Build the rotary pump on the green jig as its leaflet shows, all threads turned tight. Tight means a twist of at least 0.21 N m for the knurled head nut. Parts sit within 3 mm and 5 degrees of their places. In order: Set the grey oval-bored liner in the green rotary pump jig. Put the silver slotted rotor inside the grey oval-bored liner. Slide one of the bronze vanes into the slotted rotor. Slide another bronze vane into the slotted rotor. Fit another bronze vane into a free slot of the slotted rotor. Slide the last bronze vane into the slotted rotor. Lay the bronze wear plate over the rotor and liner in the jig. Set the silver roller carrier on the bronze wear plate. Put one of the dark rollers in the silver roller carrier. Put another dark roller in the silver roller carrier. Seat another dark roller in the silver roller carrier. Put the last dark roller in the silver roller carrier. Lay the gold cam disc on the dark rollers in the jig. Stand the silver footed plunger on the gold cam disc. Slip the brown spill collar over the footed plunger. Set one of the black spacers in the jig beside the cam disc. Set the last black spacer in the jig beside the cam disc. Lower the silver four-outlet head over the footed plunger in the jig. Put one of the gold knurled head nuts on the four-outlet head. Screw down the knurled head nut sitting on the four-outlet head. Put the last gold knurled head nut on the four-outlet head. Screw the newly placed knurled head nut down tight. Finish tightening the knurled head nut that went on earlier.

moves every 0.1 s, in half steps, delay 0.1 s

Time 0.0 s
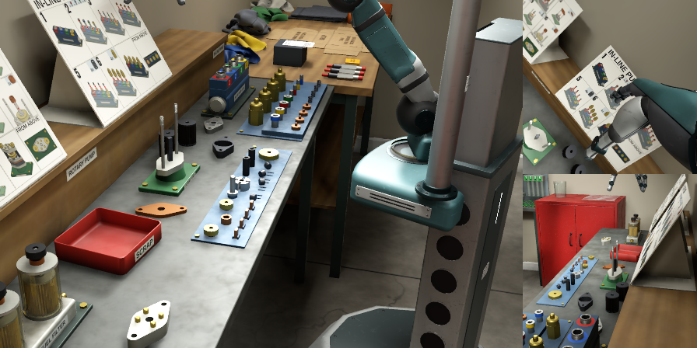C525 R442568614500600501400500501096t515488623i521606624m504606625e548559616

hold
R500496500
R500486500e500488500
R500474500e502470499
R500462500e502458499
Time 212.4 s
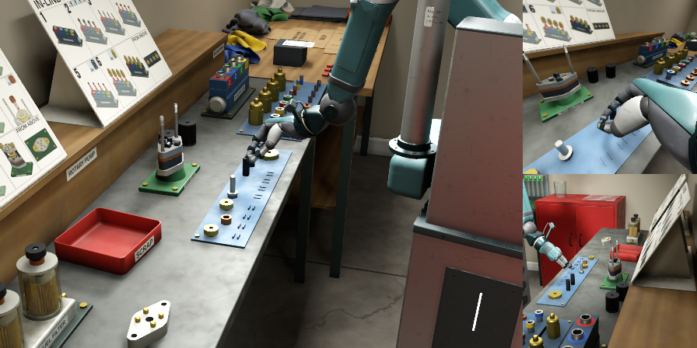C525 R497650595436574478468500595005t516531625i516559626m507544567e570531564

R442472529
R455478523
R468484518
R484492509
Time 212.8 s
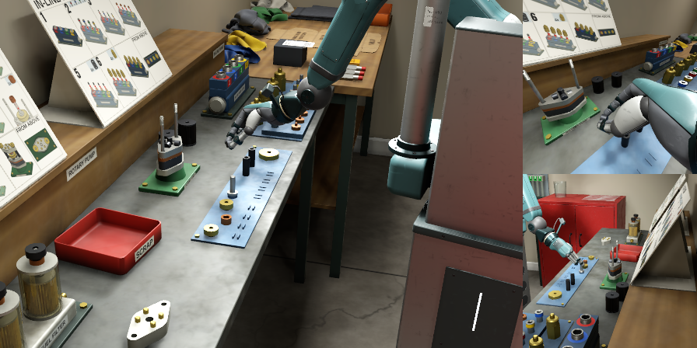C525 R486644600436574478467500595005t516531625i516559626m507544567e570531564

R495496504
hold
hold
hold
B503500503
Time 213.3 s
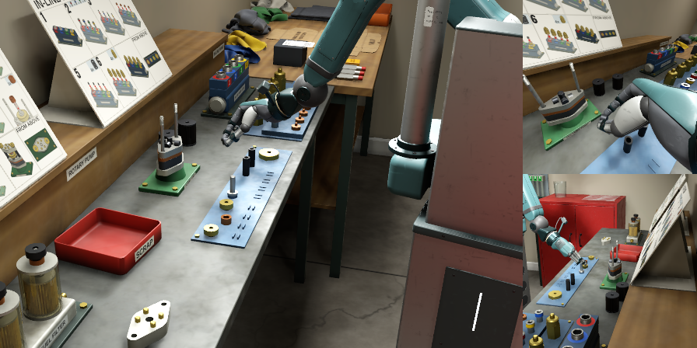C525 R484643600436574478467500595005t516531625i516559626m507544567e569531564

R500500500500500500500 B509500508
B517500514
B524500520
R502500499 B531501525
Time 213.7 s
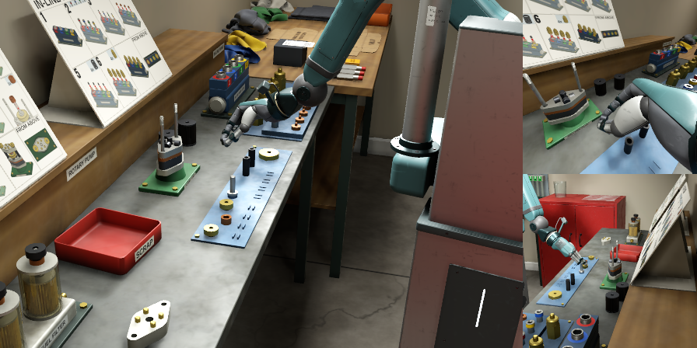C525 R484644601437574476465500594005t516531625i516559626m507544567e570531566

B537501531
R499500498 B543501535
B548502539
B554502545
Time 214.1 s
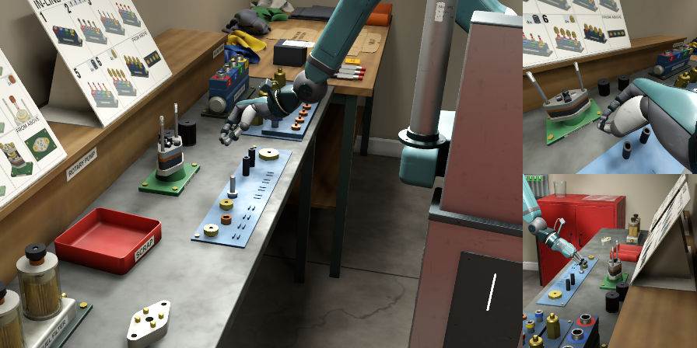C525 R483644602440574470456500590005t516531625i516559626m507544567e572531575

B558502549
B562503553
B565503557
B569504559
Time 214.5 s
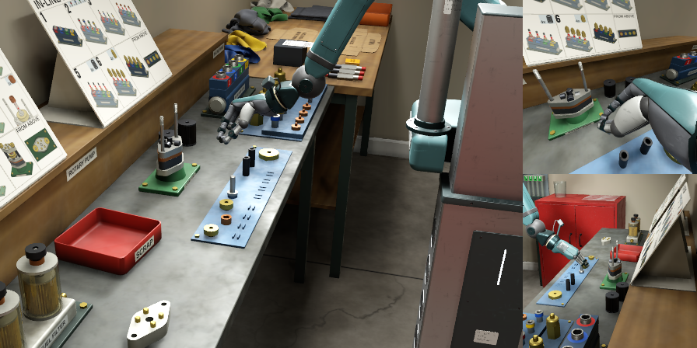C525 R482644604444574462445500583005t516531625i516559626m507544567e573531590

R500500500 B572504561
B574504563
R499500498 B575504562
B575505564
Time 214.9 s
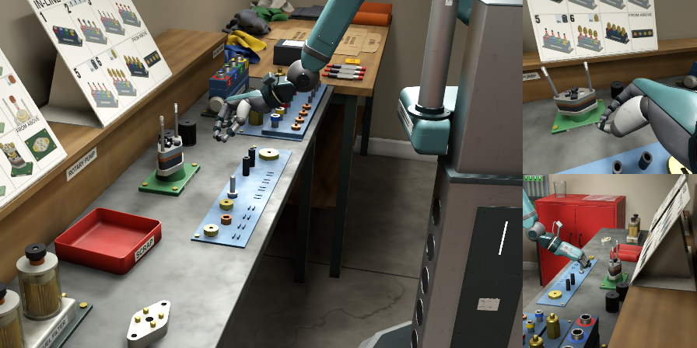C525 R480644607453574452429500570005t516531625i516559626m507544567e572531609

B574505564
B574505562
B573504560
B570504558
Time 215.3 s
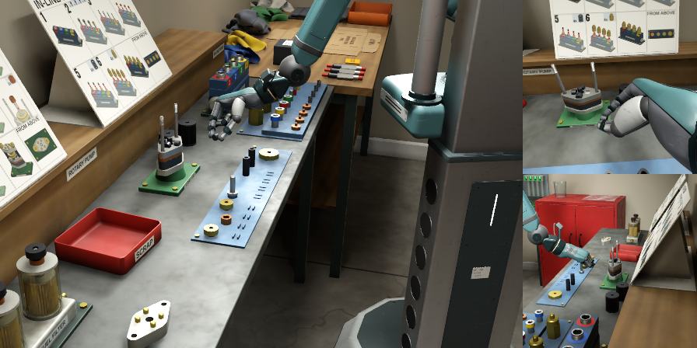C525 R477644608463574444417500556005t516531625i516559626m507544567e568531628

B567504557
B564504554
B560504550
B555503545
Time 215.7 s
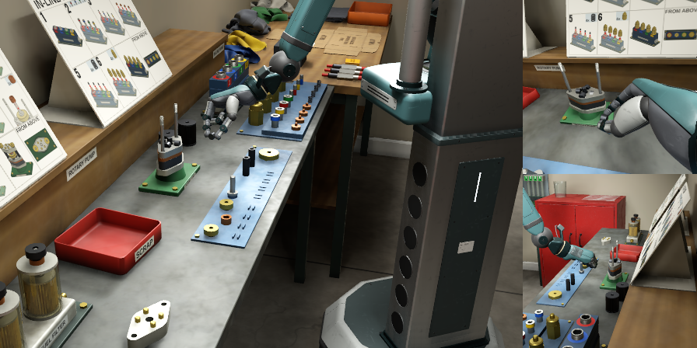C525 R475644610473574438409500541005t516531625i516559626m507544567e560531645

B550503540
R500500500 B544502536
B538502531
B532502525
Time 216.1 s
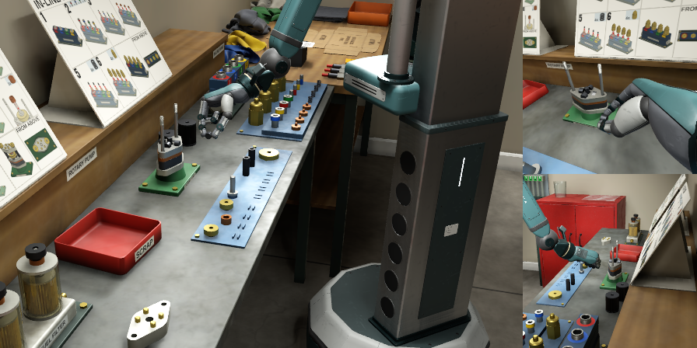C525 R472644611480574435404500529005t516531625i516559626m507544567e553531656

B526501520
B519501512
R501498502 B512501507
hold
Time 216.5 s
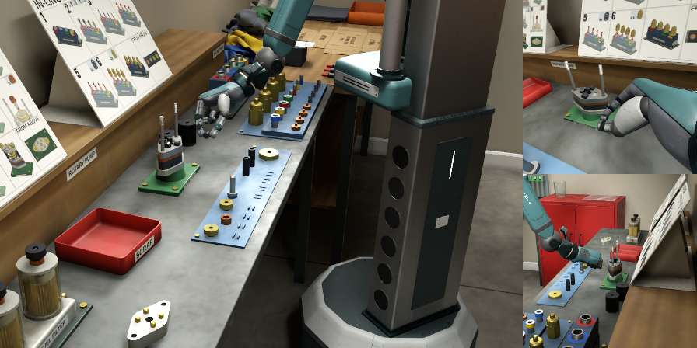C525 R471644611484574434403500524005t516531625i516559626m507544567e548531662

hold
hold
hold
hold
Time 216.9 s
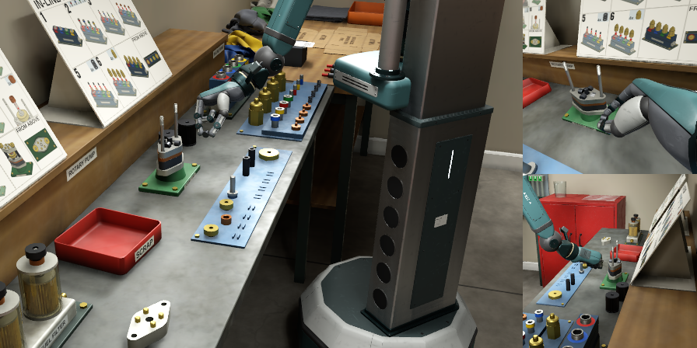C525 R471644612484574434403500524005t516531625i516559626m507544567e548531664

hold
hold
hold
hold
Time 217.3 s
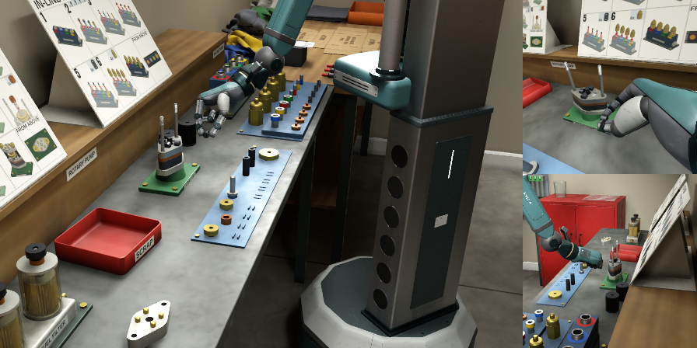C525 R471644612484574434403500524005t516531625i516559626m507544567e548531663

R500482500
R500462500
R502440501
R500428500
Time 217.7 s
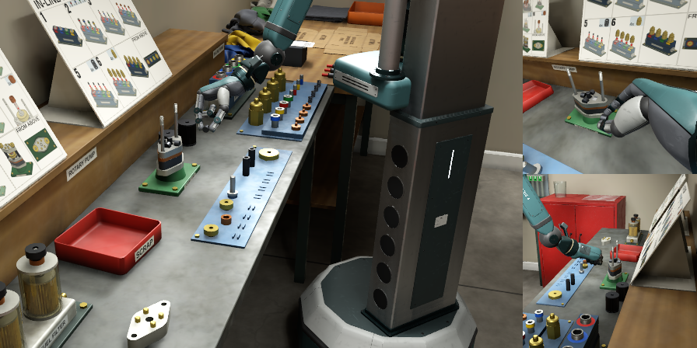C525 R471638611484574434403500524005t516531625i516559626m507544567e550529664

R498422499
R495420495
R485424492
R471432485
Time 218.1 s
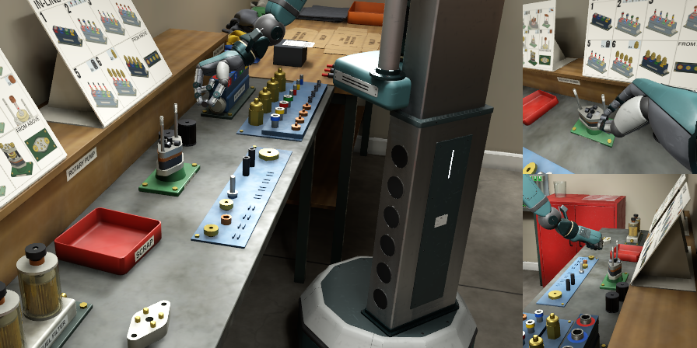C525 R470622611484574434403500524005t516531625i516559626m507544567e558521669

R454460476
R441490469
R441524469
R449548475500500500500
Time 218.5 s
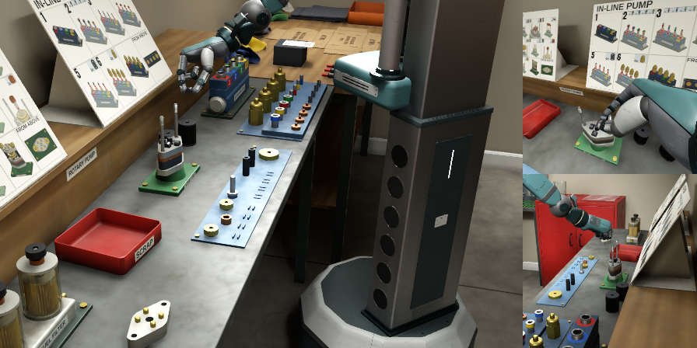C525 R460616605485574434403501524005t516531625i516559626m507544567e558521668

R462564484t502505498
R474572489t502506498i501494498
R486572494i501493498m500500499
R493568498t500504499i501496498
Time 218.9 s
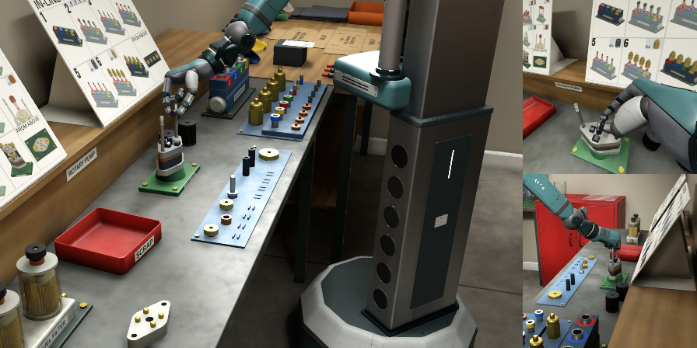C525 R453629602485574435403501524005t517532624i516559626m507544567e548532663

R498556499i501496499m500500501
R498542501t500505499i501495499
R500522500
R500508500t500506499i501493498m500500501
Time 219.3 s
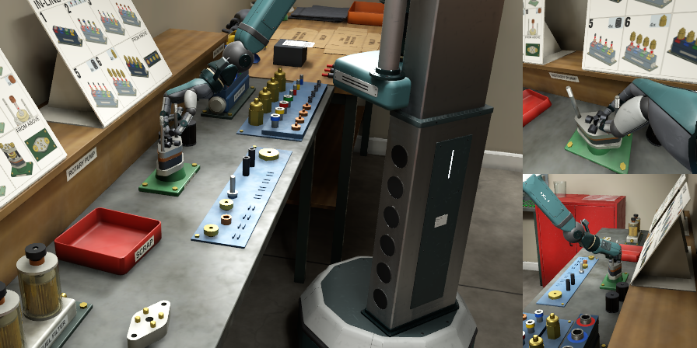C525 R452640602484574434403501524005t517532624i516559626m507544566e543539661

Rt500507498i501492497m500500499
Rt500508498
Rm500500498
R500504500
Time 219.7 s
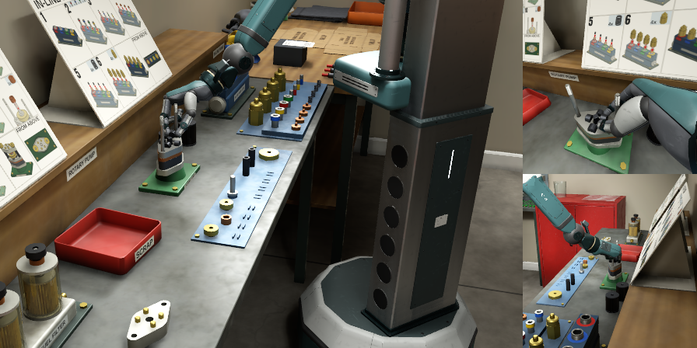C525 R452640602484574434403501524005t516532624i516558625m507545565e542539660

R500508500502500499500m500500498
R500508500
R500506500
R500504500
